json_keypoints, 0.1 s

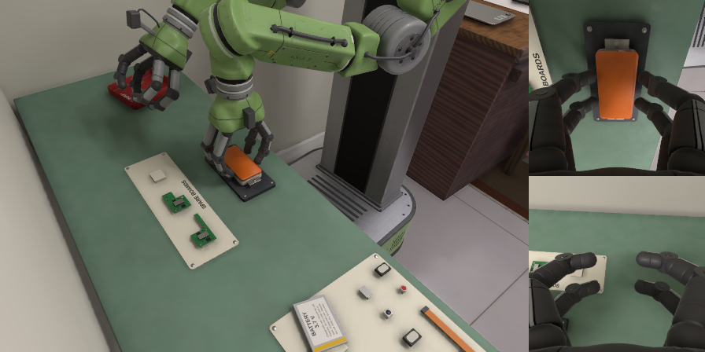R 562 -109 121, 72 0 -69, 0 -100 0, 40, tips 19 -28 131, 18 28 130, -18 28 130, -18 -28 131. L 458 71 34, -1 -1 -100, -100 10 1, 48, tips 19 32 147, 18 -32 146, -18 -31 146, -18 31 147. Base. Camera 782 510 503, -48 -54 -69, -76 66 1
{"right": {"points": [475.9, -108.5, 203.8, 562.4, -78.8, 120.5, 562.2, -138.7, 120.5], "thumb": [18.5, -28.1, 130.8], "index": [18.4, 27.8, 130.3], "middle": [-18.4, 28.2, 130.3], "ring": [-18.4, -28.4, 130.7]}, "left": {"points": [460.1, 72.0, 153.5, 424.9, 74.3, 34.0, 492.1, 67.6, 33.1], "thumb": [18.5, 32.0, 146.9], "index": [18.4, -31.6, 146.4], "middle": [-18.4, -31.5, 146.4], "ring": [-18.4, 31.3, 146.5]}, "base": [0.0, 0.0, 0.000]}

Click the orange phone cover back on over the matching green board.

{"right": {"points": [475.9, -108.6, 203.7, 562.4, -78.9, 120.5, 562.2, -138.7, 120.5], "index": [18.4, 27.7, 130.0], "middle": [-18.4, 29.2, 130.1], "ring": [-18.4, -28.6, 130.8]}, "left": {"points": [458.5, 72.5, 168.1, 420.0, 75.0, 48.6, 493.9, 67.7, 47.7], "thumb": [18.5, 35.3, 146.9], "index": [18.4, -35.5, 146.4], "middle": [-18.4, -35.3, 146.4], "ring": [-18.4, 35.1, 146.5]}, "base": [0.0, -0.1, 0.000]}
